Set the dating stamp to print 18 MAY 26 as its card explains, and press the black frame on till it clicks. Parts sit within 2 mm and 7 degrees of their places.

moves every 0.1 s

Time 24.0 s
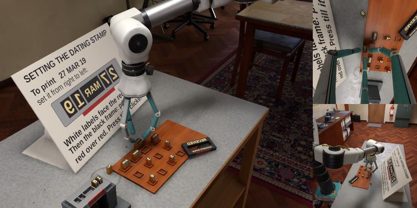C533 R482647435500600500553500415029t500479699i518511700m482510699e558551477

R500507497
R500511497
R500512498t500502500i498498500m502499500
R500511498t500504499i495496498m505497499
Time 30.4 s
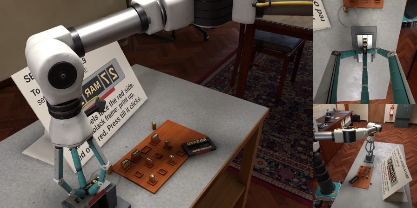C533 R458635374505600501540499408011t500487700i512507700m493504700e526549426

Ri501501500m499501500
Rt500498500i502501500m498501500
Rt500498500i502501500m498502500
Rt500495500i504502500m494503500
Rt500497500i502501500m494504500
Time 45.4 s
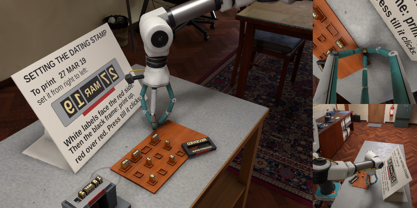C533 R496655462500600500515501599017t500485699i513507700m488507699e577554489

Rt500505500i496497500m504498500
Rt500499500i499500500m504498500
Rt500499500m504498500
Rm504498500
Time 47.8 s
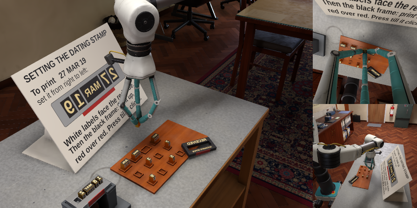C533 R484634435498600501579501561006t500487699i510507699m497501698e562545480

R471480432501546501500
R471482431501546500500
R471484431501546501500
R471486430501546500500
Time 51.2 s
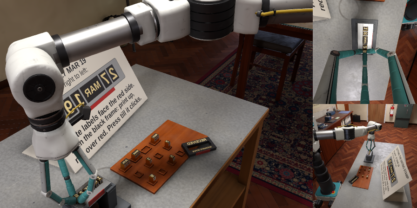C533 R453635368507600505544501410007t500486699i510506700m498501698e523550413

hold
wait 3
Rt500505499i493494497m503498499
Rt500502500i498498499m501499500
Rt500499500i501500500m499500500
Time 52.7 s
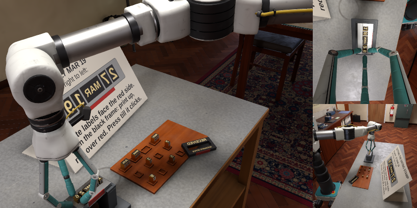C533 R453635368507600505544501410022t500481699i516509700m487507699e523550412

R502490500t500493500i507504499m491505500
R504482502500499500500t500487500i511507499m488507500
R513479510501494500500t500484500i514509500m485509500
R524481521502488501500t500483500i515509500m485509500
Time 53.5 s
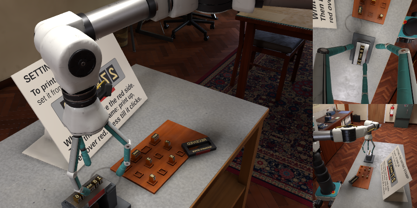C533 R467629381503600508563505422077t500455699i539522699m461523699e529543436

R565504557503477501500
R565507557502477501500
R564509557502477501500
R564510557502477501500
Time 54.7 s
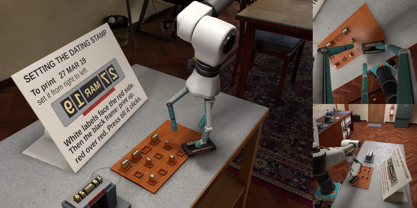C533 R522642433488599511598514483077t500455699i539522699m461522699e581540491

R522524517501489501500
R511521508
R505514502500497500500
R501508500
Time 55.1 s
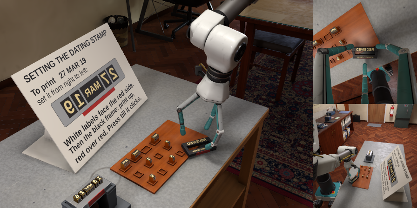C533 R527648437486598510599515493077t500455699i539522699m461522699e588543494

R501503499
hold
hold
hold
R500503498
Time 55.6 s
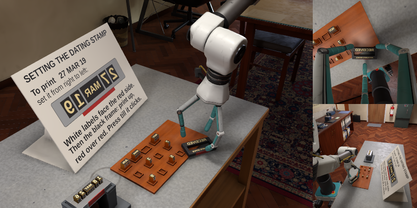C533 R528650437486599510599515493077t500455699i539522699m461522699e588544494

R499507497501500500500
R499510497
R498511498t500502500i498499500m502499500e495503498
R499511499t500504500i494497500m506497500
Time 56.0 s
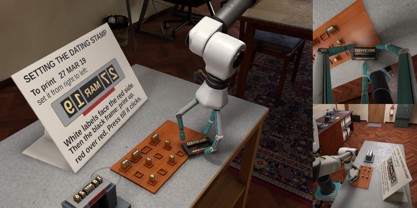C533 R527653437486598511599515494076t500456699i538522699m462522699e587545493

R499509500t500502500i499499500m502499500
R500507500
R500504500i502501500m498501500
R500502499
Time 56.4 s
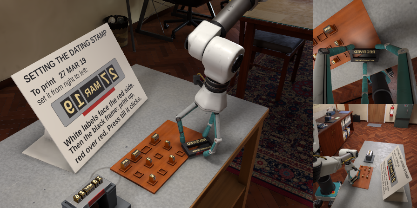C533 R527656437486598511599514493073t500457699i537521699m463521699e586546493

hold
hold
Rt500503500i498499500m502499500
Rt500505500i496498500m504497500
Ri496498500
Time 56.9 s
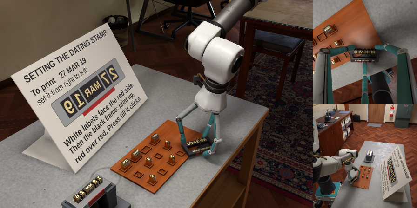C533 R527656437486598511599515493067t500461699i535520699m466520699e586546493

Rt500505500i496498500m504497500
Rt500505500i496498500m504498500
Rt500505500i496498500m500501500
Rt500499500i496498500
Ri496498500
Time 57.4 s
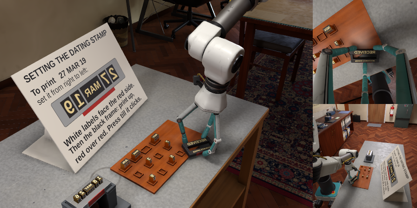C533 R527656437486598511599515493061t500465700i531518699m466520700e586546493

Ri496498500
Ri496498500m500499500
Ri495498500
Ri495498500
Ri495498500m501500500
Ri499500500
Rt500504499i494497498m506497499
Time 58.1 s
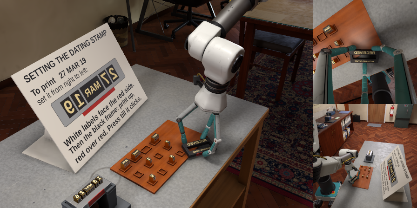C533 R527656437486598511599515493060t500463699i527515700m464520700e586546493

Rt500509499i489494497m512494498
Rt500512498i485492496m516492497
Rm515492497
Rt500508499i486495497m517491497
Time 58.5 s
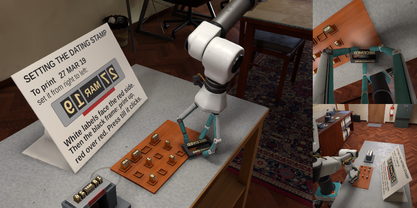C533 R527656437486598511599515493050t500470698i523510699m466519699e586546493

Rt500507499
Ri487497497
Ri490502498m517490497
Ri489503498m516489497
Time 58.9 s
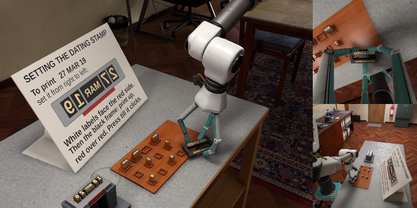C533 R527656437486598511599515493046t500473698i520506698m466520700e586546493

hold
Ri489503498
R500497499t500503499
R500490499
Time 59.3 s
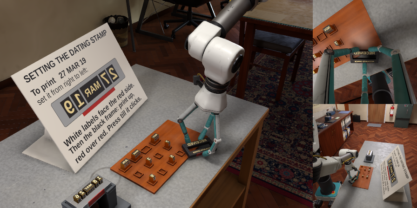C533 R527656437486598511599515493046t500474698i519508698m465519700e586546493

R498479497m517490496
R489466490499498500500i489503497
R479457480498495499500t500504499i490498497m518491496
R464454469498492498500e470478487
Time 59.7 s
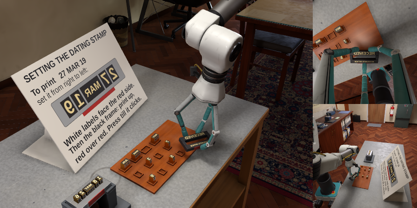C533 R523646434486599509599514496046t500473698i519507698m464519700e585543493

R452456459497490498500e456481478
R443462451497489497500e446483472
R439467447497488497500i490500498
R437473445497488497500m517490497
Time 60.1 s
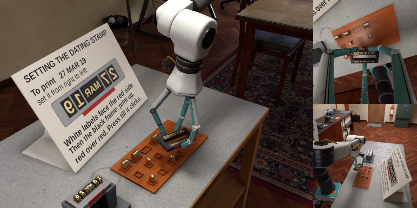C533 R506635420489599505599511507046t500473698i520506698m465520700e569537485

R436475444497488498500i489501498
R436479443496488498500
R435482443496488498500
R434486444497488498500m517489496
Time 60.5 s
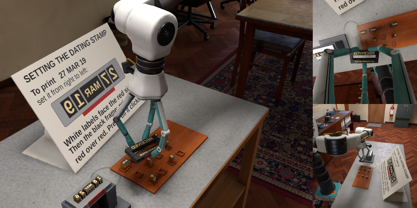C533 R486629403492600500598508519046t500473698i520506698m465520700e551537471

R434488444497489498500
R437492445497489498500e456508438
R442495448497489498500e461511438
R449500455497489499500
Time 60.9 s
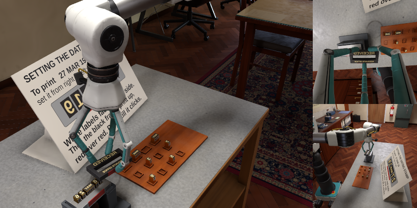C533 R468626389495600497595505529046t500473698i519506698m464519700e536540451

R459506463498490499500
R471510475
R483512485499496500500
R493510493
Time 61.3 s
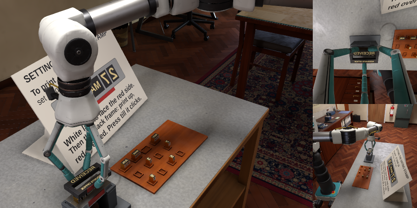C533 R457630379498600495593504538046t500473698i519506698m464519700e529544438

R498506497
hold
hold
hold
R501500499500499500500
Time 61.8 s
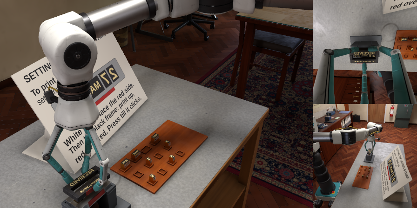C533 R457631379497600494592505538046t500473698i519506698m464519700e529545437

R502501499500497499500
R502502499
R501503498
hold
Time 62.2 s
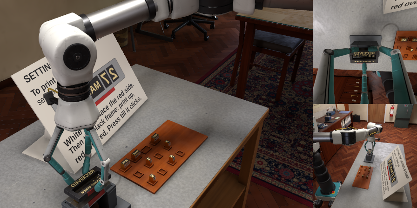C533 R457632379498600494591504540046t500473698i519506698m464519700e529546437

R500502498
R500502498
hold
R500501497501500500500
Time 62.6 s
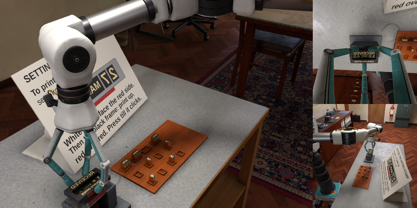C533 R457633379498600494591504540046t500473698i519506698m464519700e529547437

R500501497501500499500
R500502498502500499500
hold
hold
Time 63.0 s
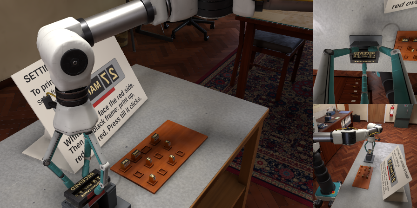C533 R457633378499600495591503540046t500473698i519506698m464519700e528547435

R501500499i489502497
hold
hold
Ri491499498m519491497
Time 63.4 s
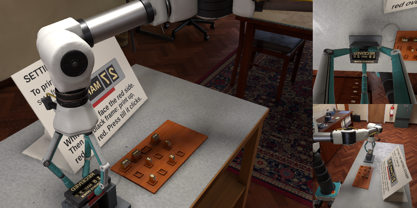C533 R457634378499600496591503541046t500473698i519507697m464519700e528547435

hold
R500500499501500499500
R500501499501499498500m517490496
R500502498502499498500i489500497
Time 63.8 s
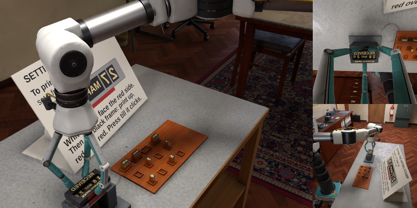C533 R457634379500600496591502540046t500473698i520506698m465520700e528547434

R500503498502499498500
hold
R501502498t500503499i492501498m513492497
Rt500501500i497500500m504498500
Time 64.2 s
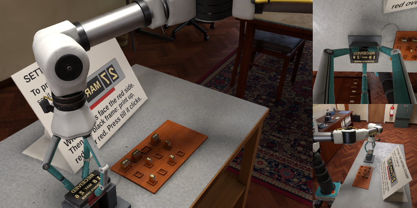C533 R457635378502600498591499541046t500473698i520506697m464519700e527548432

Rt500499500i501500500m500501500
Rt500499500i501501500m499501500
Rt500498500i502502500m499501500
Rt500498500i502502500m499501500
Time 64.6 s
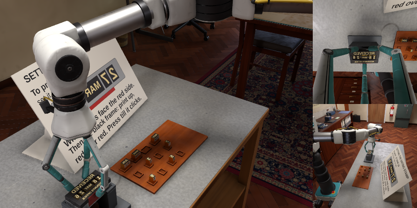C533 R457635378502600498591499541051t500471698i522506698m462520700e527548432

Rt500493501i507506501m496503500
Rt500486501i516513501m492505499
R500499499t500487501i515513501
Ri510509501m497502500
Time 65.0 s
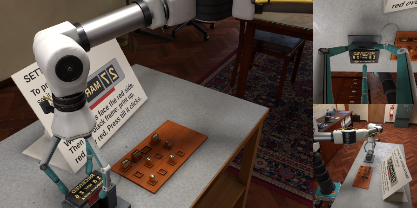C533 R457635379502600498591499541078t500457699i537519699m455525699e527548432

Rm502500500
Ri501502500m504499500
Ri501501500m504498500
R501496499m504498500
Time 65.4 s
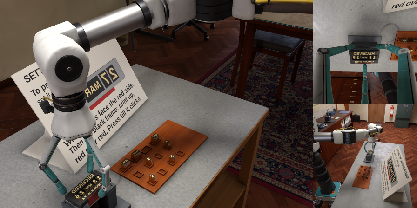C533 R457635379502600498591499541078t500456699i538522699m458524699e527548432

R501492499t500499500m503498500
R501488499
R501487498t500503500i497499500m502499500
R501489497501500500500t500509500i493496500m506496500
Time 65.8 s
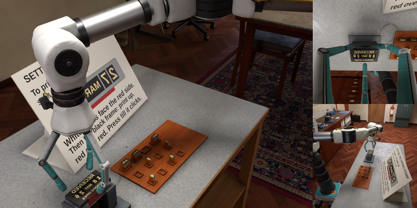C533 R457633379502600498591500541076t500456699i539522699m461522699e527546432

R502493496t500512500i490494500m510494500
R503497496501500501500t500512500i490494500m510494500
R504499496501500501500t500511500i490494500m510494500
R503499496501500501500t500501500i498500500m502499500
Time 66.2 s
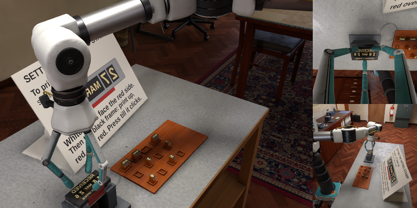C533 R457631378501600499591500541045t500473699i525514699m474515699e527545432

R503499496501500501500t500505499i493496498m507496498
Rt500502500i498499500m502499500
R502499496501500501500i497498500m504498500
Rt500499501i501500501m500500501
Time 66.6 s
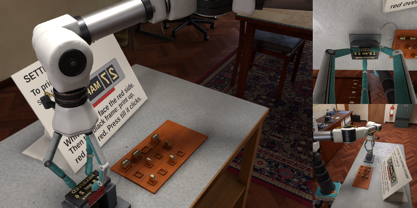C533 R458631377500600499591500541040t500475699i522513699m477513699e527545432

Rt500504499i494497499m506496499
R501499498t500501500i499500500m501499500
Rt500503499i497498499m503498499
Rt500499501i502501501m499501501
Rm499501501
R501500499
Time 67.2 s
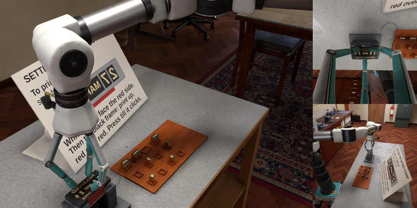C533 R458631377500600500591500541036t500476700i521512699m479512700e527545432

R501503499
R501506499
R501510499
R500511498
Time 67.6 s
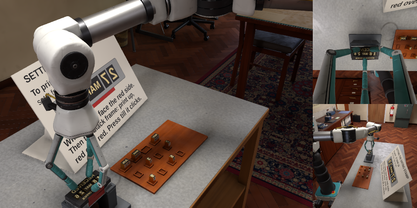C533 R458632377500600500591500541036t500476700i521512699m479512699e527545432

R500514498
R500516499
R501516499
R501515499
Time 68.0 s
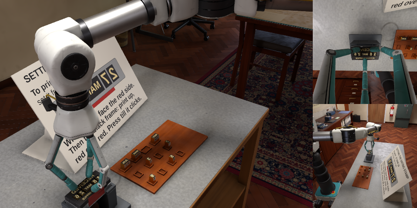C533 R458633377499600500591501541036t500476699i521512698m479513699e527546432

R501515499501500499500t500504499i496498500m504497499
R501514499t500510497i488493497m512492497
R501510499t500517495i480488494m521488493
R501505499t500520494i476486492m524486492
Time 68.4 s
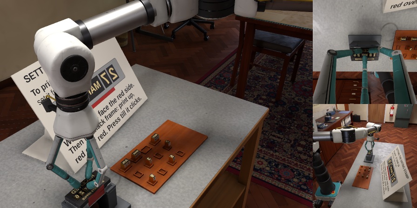C533 R458633377499600501591500541019t500484696i516510696m489506696e527546431

R502498497t500507498i487492497m508495497
R504492498t500491504i509506504m489507505
R503490499t500481506i518512506m480513507
Rt500483504i518511505m481512505
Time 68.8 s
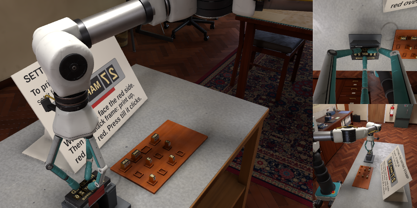C533 R458632377500600500591500541030t500477699i518510698m482510699e527545432

hold
R501498499t500497500m496502500
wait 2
R501495498t500496500i503502500m497502500
R501491499t500491500i508504500m492505500
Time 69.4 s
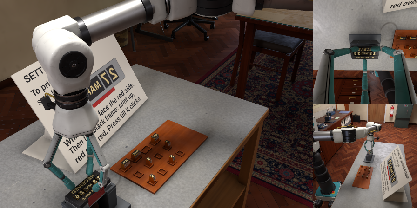C533 R458632377500600500591500541046t500471699i525515699m475514699e527545432

R501482499t500488500i511506500m489506500
R501475499
R500468499
R500464498
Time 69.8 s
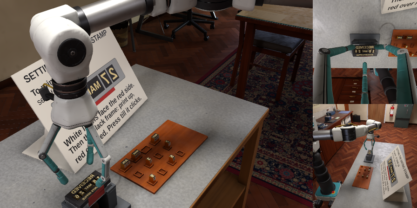C533 R458625377500600500591500541069t500459699i535520699m465520699e527541433

R500464498
R501466498
R501473498
R501479499
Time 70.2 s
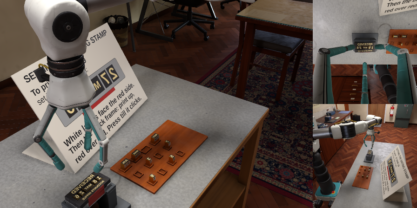C533 R458615377500600500591500541070t500459699i536520699m464520699e528536433

hold
hold
hold
hold
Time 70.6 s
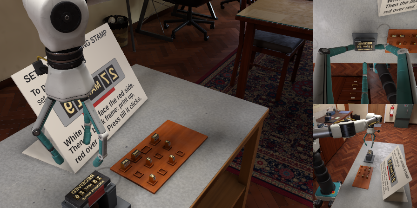C533 R458612377500600500591500541070t500459699i536520699m464520699e528534433

hold
hold
hold
hold
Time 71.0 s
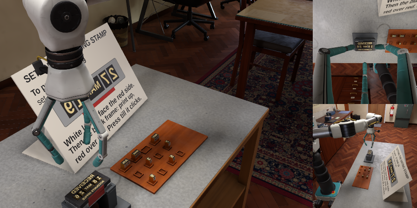C533 R458612377500600500591500541070t500459699i536520699m464520699e528534433

hold
hold
hold
hold
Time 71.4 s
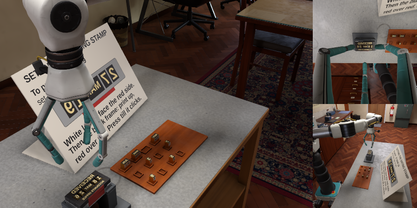C533 R458612377500600500591500541070t500459699i536520699m464520699e528534433

done
